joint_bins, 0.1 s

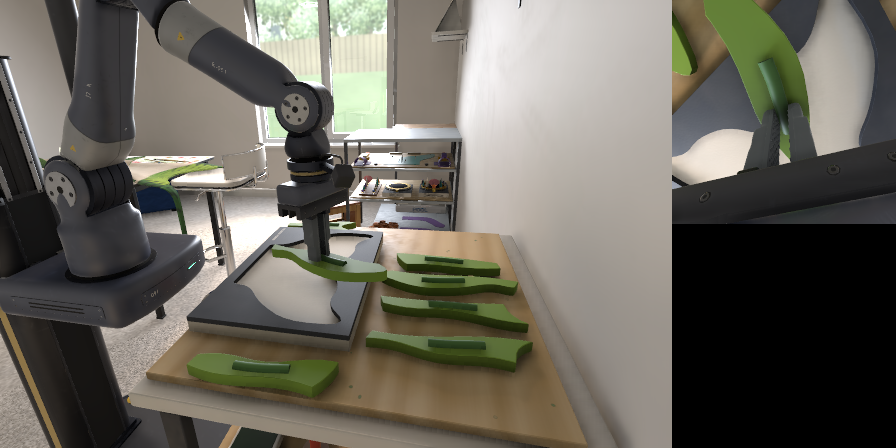R joints 3 33 89 0 57 22, 509 -24 96, 3 -1 -100, -41 -91 0, 12. Torso joints 442. Base. Camera 678 -548 348, -24 90 -35, 97 24 -4

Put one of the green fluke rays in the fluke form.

136 122 137 128 123 126 0 128 128 128 128
